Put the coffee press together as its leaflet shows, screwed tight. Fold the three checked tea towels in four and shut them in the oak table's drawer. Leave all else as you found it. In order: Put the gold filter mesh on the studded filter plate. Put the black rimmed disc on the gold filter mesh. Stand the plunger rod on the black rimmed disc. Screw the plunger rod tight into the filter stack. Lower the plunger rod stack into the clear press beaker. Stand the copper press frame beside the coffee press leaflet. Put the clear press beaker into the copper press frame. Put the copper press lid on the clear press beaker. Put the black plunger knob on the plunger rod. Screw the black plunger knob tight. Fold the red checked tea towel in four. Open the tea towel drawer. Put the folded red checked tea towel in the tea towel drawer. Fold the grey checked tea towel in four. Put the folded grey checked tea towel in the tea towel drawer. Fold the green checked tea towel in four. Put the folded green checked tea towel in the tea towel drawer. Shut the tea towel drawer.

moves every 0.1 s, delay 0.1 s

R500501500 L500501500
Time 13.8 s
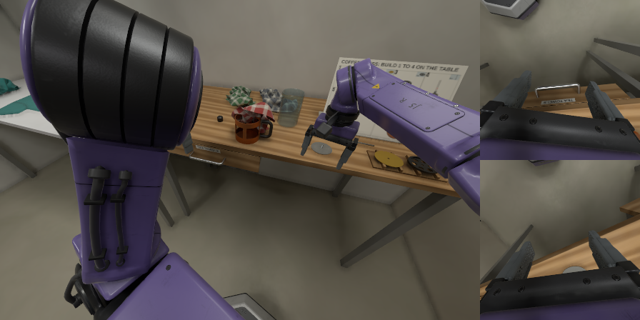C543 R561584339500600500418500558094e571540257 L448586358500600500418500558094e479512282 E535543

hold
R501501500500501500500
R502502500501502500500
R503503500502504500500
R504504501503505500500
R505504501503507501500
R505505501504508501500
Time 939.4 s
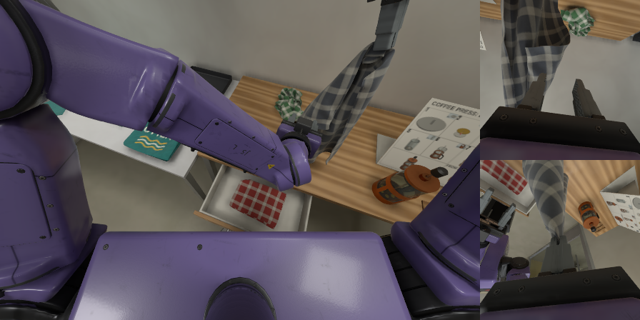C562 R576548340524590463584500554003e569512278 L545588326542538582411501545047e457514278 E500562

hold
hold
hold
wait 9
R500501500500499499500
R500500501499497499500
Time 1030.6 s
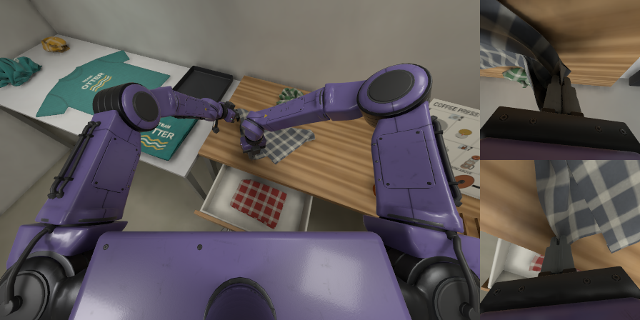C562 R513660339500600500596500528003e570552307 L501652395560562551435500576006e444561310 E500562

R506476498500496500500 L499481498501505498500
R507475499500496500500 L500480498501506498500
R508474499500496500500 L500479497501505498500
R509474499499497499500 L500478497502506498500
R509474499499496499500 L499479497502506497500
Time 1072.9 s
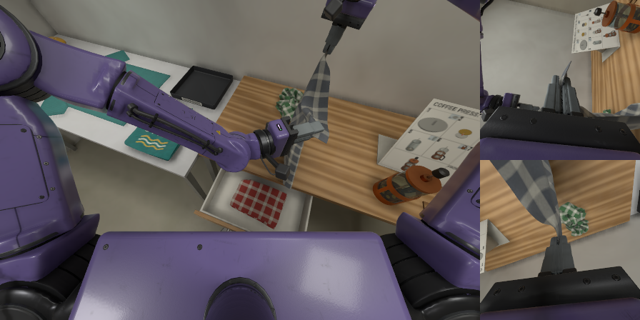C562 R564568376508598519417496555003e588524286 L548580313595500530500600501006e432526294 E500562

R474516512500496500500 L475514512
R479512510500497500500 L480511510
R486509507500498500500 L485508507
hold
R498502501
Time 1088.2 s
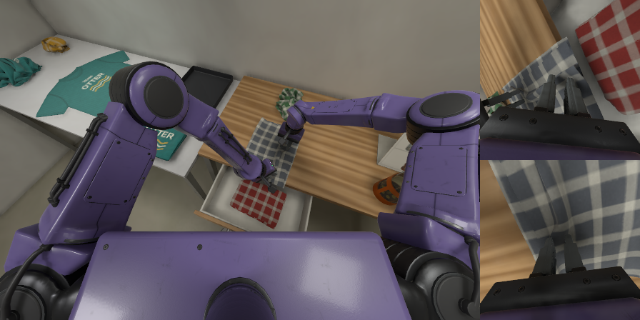C562 R554663354500600500411500546019e596560300 L535662317555580523426560469019e463545301 E500562

R500468494 L482472490505495489500
R500471495 L484475491505495490500
R500477496 L488480492504496491500
R500487497 L492488495
hold
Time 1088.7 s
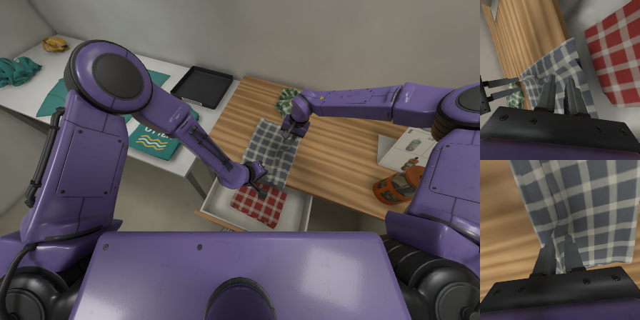C562 R554650352500600501411500546019e600552296 L528651313564569533438572469019e450541303 E500562

R500500500 L499500500
hold
hold
hold
B493500491
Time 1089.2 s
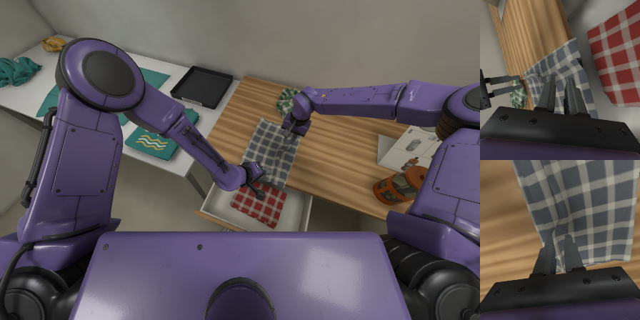C562 R554648351500600500411500546019e600551295 L527649312566567534440574469019e448541303 E500562

B481500476
R501500498 B467501457
R503498494 L503499495 B456502442
L503499494 B448503431
R502499496 B444504426
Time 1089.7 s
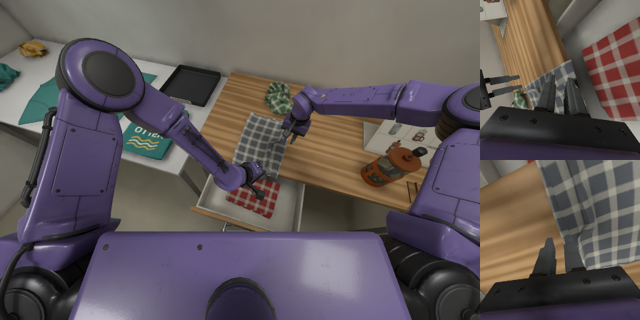C562 R554649351500600500411500546019e601551294 L527650312566567534441574469019e448541302 E500562

B444504426
R499501501500501500500 B447503432
R498501501 B455503444
B465502456
L499501502 B479501473
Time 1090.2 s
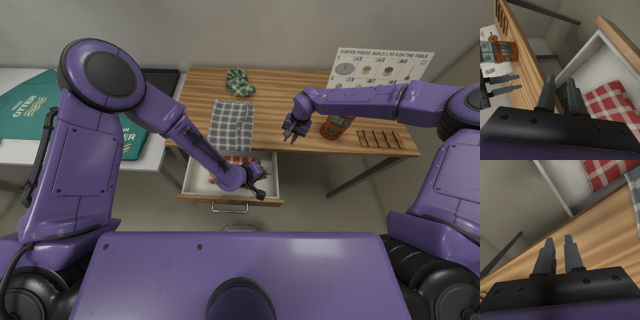C562 R554648352500600501412499547019e600551296 L527649313566567534440574469019e448541304 E500562

R498502504
R497503505 L497502505
R497503505
hold
R500499498500499500500 L501500497
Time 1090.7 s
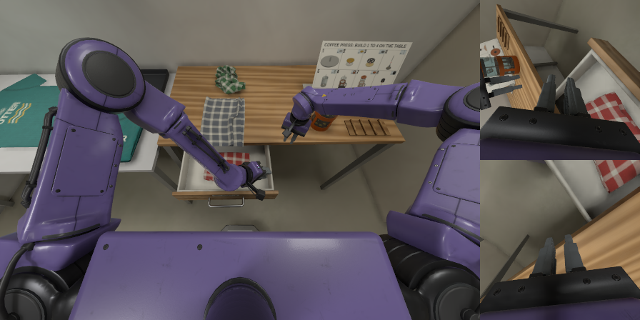C562 R554648351500600500412500547019e601551294 L527650312566567534440574469019e449541302 E500562

R501499497
hold
hold
hold
hold
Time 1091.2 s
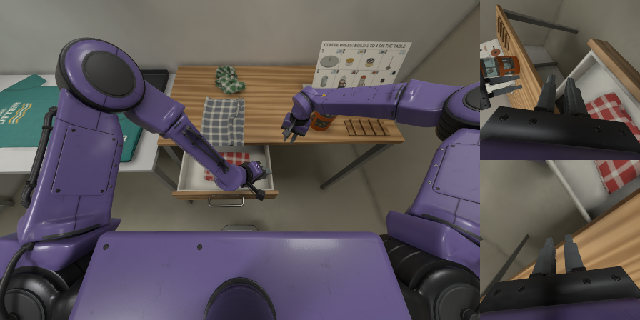C562 R554648351500600500411500546019e600551296 L527649313566567534440574469019e448541303 E500562

hold
R498500499501500501523 L496501501500499500523
R495501499503501502500 L491501504500498499500
R489501498505502504500 L482501509501497499500
R484501497508504506500 L474501513502495498500
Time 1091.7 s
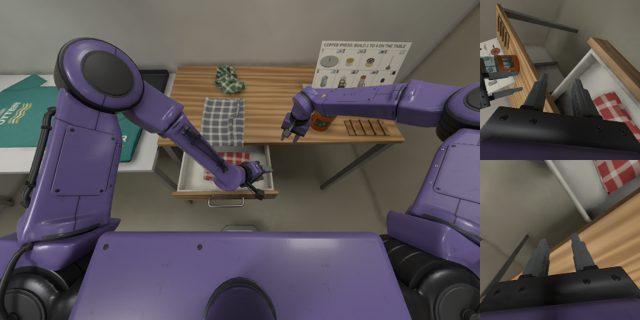C562 R553648351499600501411498546042e601551295 L526649313566567535441574469042e447541304 E500562

R479501495510505508500 L465501517502493498500
R475502495513505510500 L459501520502491497500
R472502495515506512500 L454501522503490497500
R469503496516506513500 L452501524503489497500
R468503496516507514500 L451501524503489497500
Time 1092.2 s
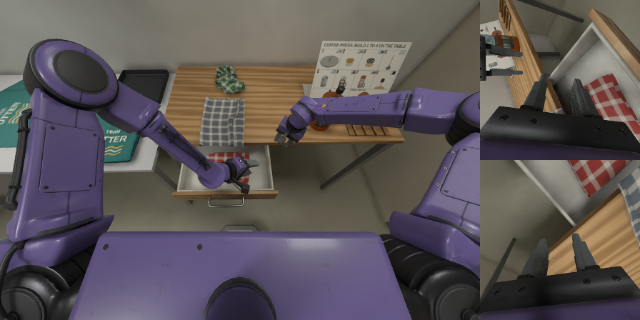C562 R545649350488598517416481550042e605552292 L511649320564564543447577465042e434542305 E500562

R467503496516507514500 L451502525503489497500
R468504497517507514500 L452503524504489496500e463507494
R468504498517506514500 L454503524504489496500e466507493
R468505498517506514500 L455503523504488496500e468508492
R468505499517507514500 L456503523503488497500e468508490
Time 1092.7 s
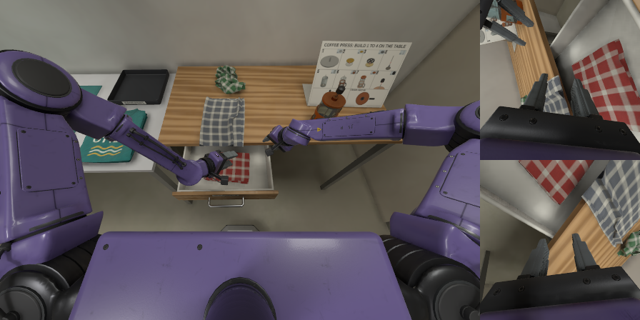C562 R531650348473586542428453550042e608557292 L491650331559558556457582461042e417545303 E500562

R469505501517507514500 L457504521503488497500
R469506502517507514500 L459504521503489497500
R469508503516507516500 L460505520504489496500
R469511502514507517500 L461506520504490496500
R470517503512507519500 L463512519505492496500
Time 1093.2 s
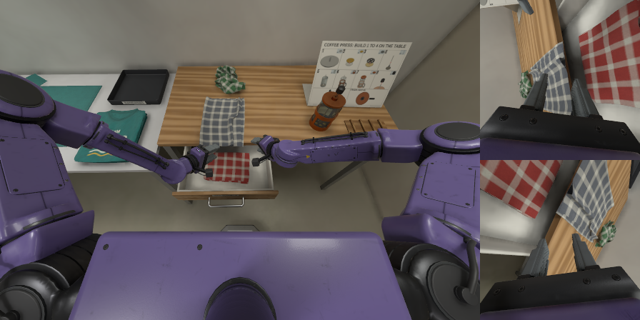C562 R517652349462567564445428542042e608574293 L472651340551552568468585459042e404549298 E500562

R471522503511507519500 L465519519506494496500
R472527504511507518500 L468528516506495496500
R474529504510506517500 L471532515506496496500
R477528504509505515500 L476532512506496497500
R481525503507504513500 L481529510505497497500
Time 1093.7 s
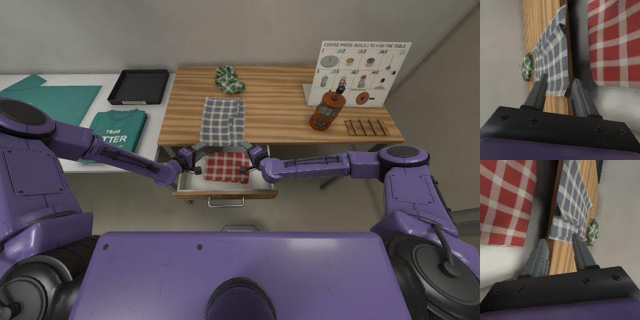C562 R504660350454544577470410533042e602596293 L458659348547543577478590463042e395561296 E500562

R487519502506503509500 L487522506
R492513501504502506500 L491515504502499499500
R496508500
R498504500 L498504501
hold
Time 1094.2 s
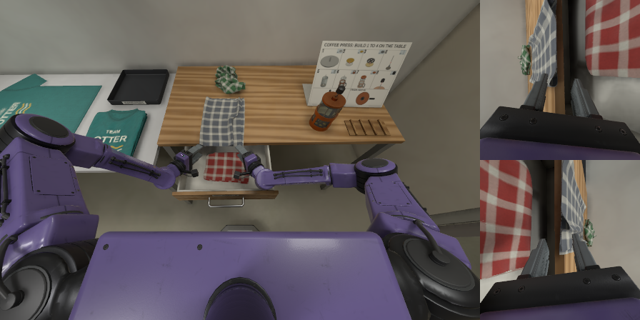C562 R498667351452531582484405527042e595607291 L452668351546538580481593467042e395570296 E500562

L500501500
hold
R500501501500501500503 L500501500500500500503
R500501503 L501501503
R500502507 L502502506
R500502512 L505502512
